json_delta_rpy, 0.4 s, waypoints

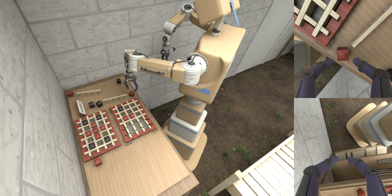R 360 -137 980, 0 0 -100, -76 65 0, 20, tips 0 -19 146, 0 18 147. L 470 193 886, 0 0 -100, 98 18 0, 46, tips 0 31 146, 0 -31 147. Base. Camera -111 870 1718, 37 -58 -73, -84 -55 1

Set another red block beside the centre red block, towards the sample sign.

{"right": {"position": {"x": 0.0, "y": -0.1, "z": -0.1}, "rotation": {"roll": -0.1, "pitch": 0.0, "yaw": 0.0}, "grip": 0.17, "thumb": {"thumb_x": 0.0, "thumb_y": 0.1, "thumb_z": 0.0}, "index": {"index_x": 0.0, "index_y": 0.5, "index_z": -0.3}}, "left": {"position": {"x": -0.4, "y": 0.6, "z": -38.4}, "rotation": {"roll": 0.0, "pitch": 0.0, "yaw": 0.5}, "thumb": {"thumb_x": 0.0, "thumb_y": 0.5, "thumb_z": 0.0}, "index": {"index_x": 0.0, "index_y": 0.2, "index_z": 0.0}}}
